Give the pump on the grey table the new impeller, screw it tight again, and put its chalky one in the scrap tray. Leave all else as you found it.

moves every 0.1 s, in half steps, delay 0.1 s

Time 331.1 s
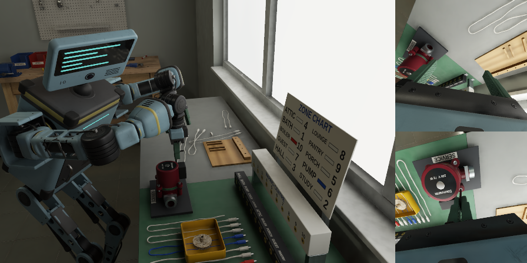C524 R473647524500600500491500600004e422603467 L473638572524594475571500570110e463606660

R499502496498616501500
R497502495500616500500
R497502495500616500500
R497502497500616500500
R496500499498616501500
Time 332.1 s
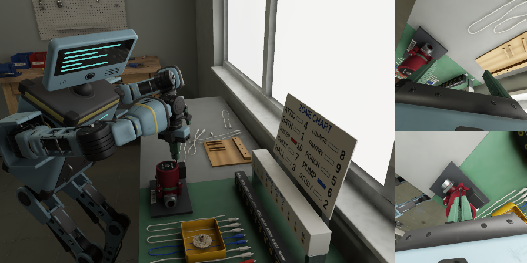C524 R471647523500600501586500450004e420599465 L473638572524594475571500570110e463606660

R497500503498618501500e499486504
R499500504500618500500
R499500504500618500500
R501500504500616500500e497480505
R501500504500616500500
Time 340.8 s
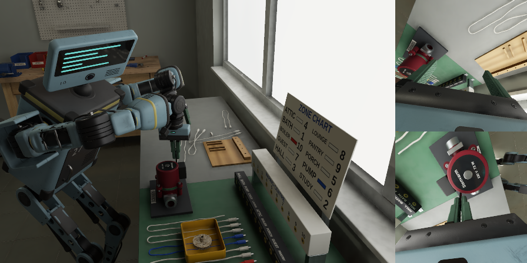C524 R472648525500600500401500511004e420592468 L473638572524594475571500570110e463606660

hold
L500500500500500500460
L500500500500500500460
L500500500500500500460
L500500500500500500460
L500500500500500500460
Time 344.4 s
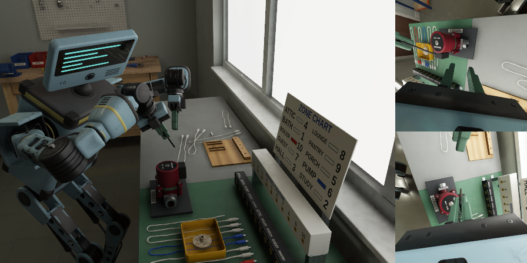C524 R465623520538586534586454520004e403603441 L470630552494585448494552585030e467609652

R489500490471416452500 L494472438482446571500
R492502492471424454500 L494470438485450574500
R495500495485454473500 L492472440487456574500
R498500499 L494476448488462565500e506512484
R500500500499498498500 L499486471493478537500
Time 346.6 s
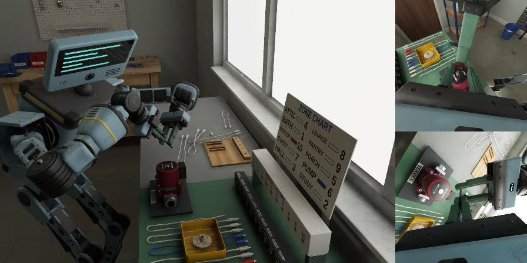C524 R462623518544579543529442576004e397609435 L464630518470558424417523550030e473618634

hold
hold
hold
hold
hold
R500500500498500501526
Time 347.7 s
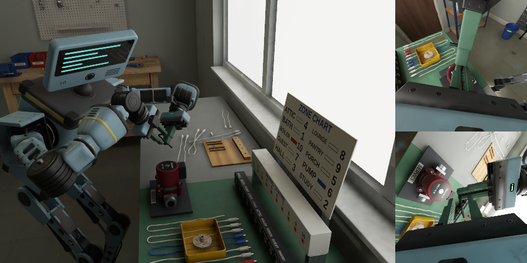C524 R462623517544579542529443577030e397609435 L464630518470558424417523550004e473618634

R498496499
R489480490
R478462481e480476487
R472452474
R472452474 L502502508502498499500
R477458477 L515514533511492501500
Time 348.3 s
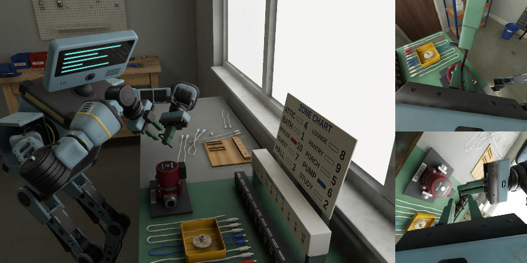C524 R458616514544579542529443577030e394605433 L464630518470558424417523550004e473618634

R483468484 L531526562519488503500
R492484492 L541534584523484502500e484482558
R498496499 L544538594527482501500
L545538598530480502500
L544538596530480502500
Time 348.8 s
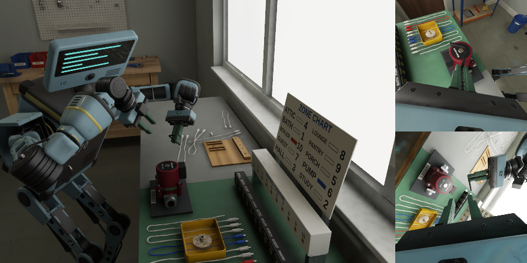C524 R454609510544579542529443577030e390603431 L473637536479570432410514542004e470615646

L546538595530480502500
L547538597529480501500e477486545
L545538598529480501500
L545536598529478501500
L545538598527478501500
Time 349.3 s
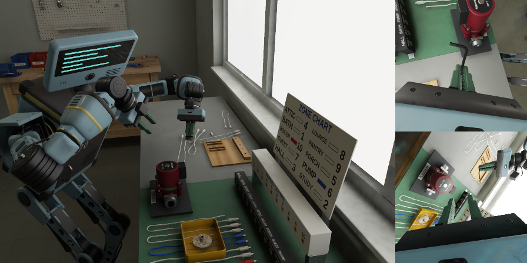C524 R454609510544579542529443577030e391602431 L485647562489586451404503527004e464612660

L545538598527480501500
L543536598529480501500e481494528
L545536600529478501500
L545534600529478499500
L543536598529480499500
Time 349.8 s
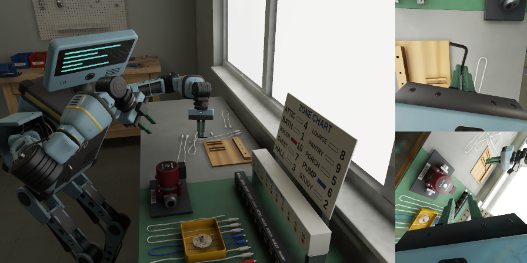C524 R454609510544579542529443577030e390602431 L498657590496596474400498506004e458612668

L542534596527480499500
L538530587525480500500
L532524572520484499500e494496508
L525518553516488498500
L513508527
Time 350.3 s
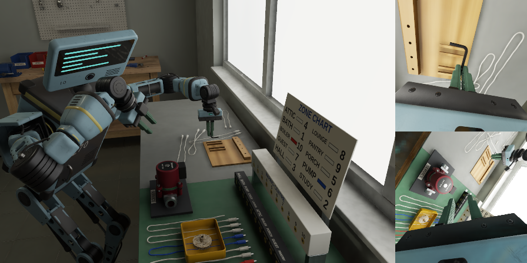C524 R454609510544579542529443577030e391602431 L508666614499600496401499488004e456613672

L502502508
hold
hold
L501524498501500502500
L503548495
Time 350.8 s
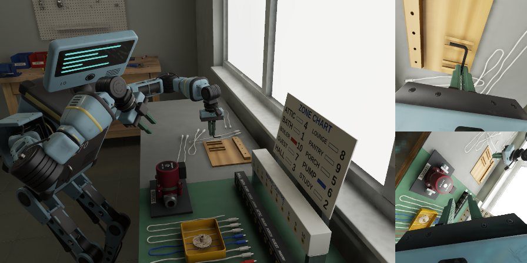C524 R454609510544579542529443577030e391602432 L510667618500600500401500485004e456613672

L503556495
L501552498
L500542500
L500530500
L500516500
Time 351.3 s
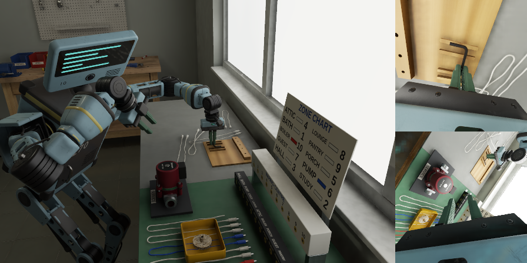C524 R454609510544579542529443577030e391603432 L510680617499600500401499485004e457617671

L500506500
hold
hold
L500500500
hold
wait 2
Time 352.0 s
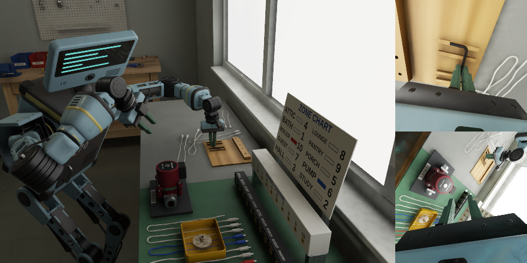C524 R454609510544579542529443577030e391603431 L511682617500600500401500485004e457618671

L500500500500500500530
hold
hold
hold
hold
hold
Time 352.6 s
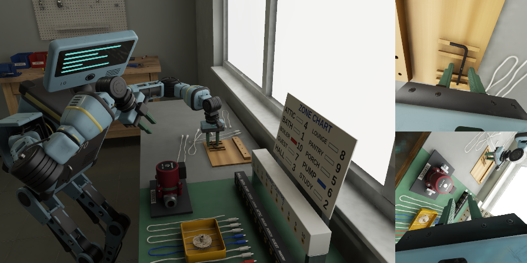C524 R454609510544579542529443577030e391603432 L510682617500600500401500485034e457618671

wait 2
L500492500
L500472500
L498446501
L498418501
L501402502
L500398500
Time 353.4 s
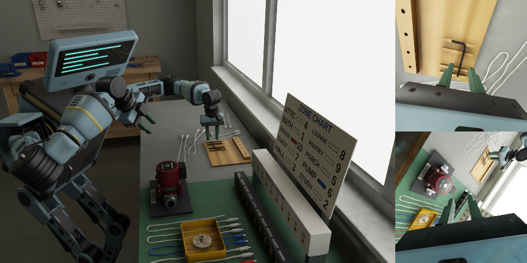C524 R454609510544579542529443577030e391603432 L510670617500600500401500485034e456615671

L500406500e503466495
L498424501e503470497
L498450501e501482496
L500476500e501494498
Le501498498
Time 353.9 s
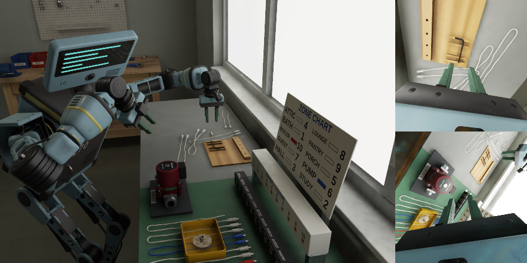C524 R454609510544579542529443577030e391603432 L510648617500600500401500485034e457607670

hold
hold
hold
hold
hold
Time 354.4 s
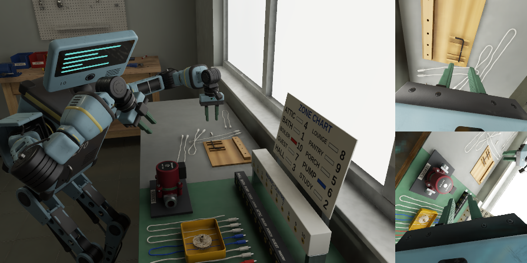C524 R454609510544579542529443577030e391602432 L510647617500600500401500485034e457607670

hold
hold
hold
hold
hold
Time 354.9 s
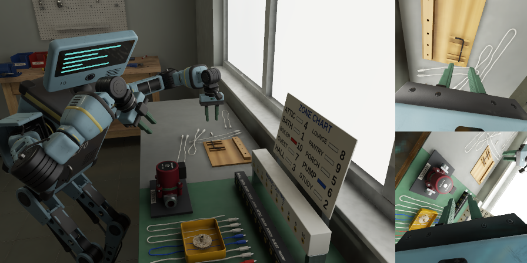C524 R454609510544579542529443577030e391602431 L510647617500600500401500485034e457607670

done
